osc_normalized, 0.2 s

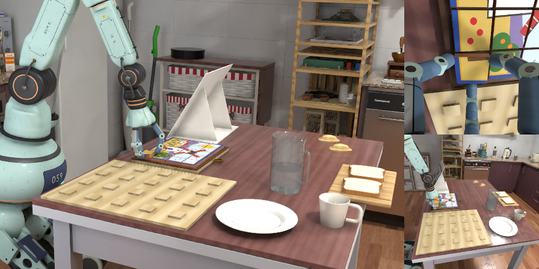R 321 64 36, 17 7 -98, 76 -64 8, 52, tips 0 -35 147, 31 17 146, -27 16 145. Base. Camera 852 -1445 527, -22 94 -26, 97 23 4

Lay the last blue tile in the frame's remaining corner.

[0.003, -0.006, -0.001, -0.003, 0.004, -0.020, 0.23, 0.000, -0.036, 0.004, 0.028, 0.032, 0.004, -0.022, 0.019, 0.003, 0.000, 0.000, 0.000]
